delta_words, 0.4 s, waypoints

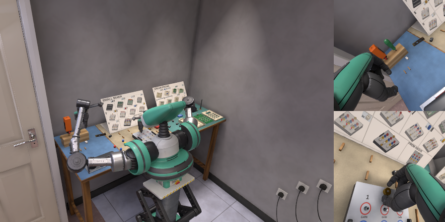R -139 1015 1606, -1 100 -1, -40 1 92, 13, tips 14 28 124, 15 68 126, 7 44 65, -10 41 58, -22 41 53. L -465 774 1246, 0 100 0, 49 0 -87, 18, tips 15 -24 125, 15 -70 125, 7 -43 74, -10 -40 66, -21 -39 60. Base. Camera 1065, 4 45 89, 100 -8 0

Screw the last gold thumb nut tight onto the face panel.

R right 1 up 3 away 2 tipaway 1 ccw 45 tipleft 1 open 1t501499500i500500500m500501507r500498507l501499505 L right 0 tipaway 0 open 1t500500500i500500500m500500500r500500500l500500500 B500500500
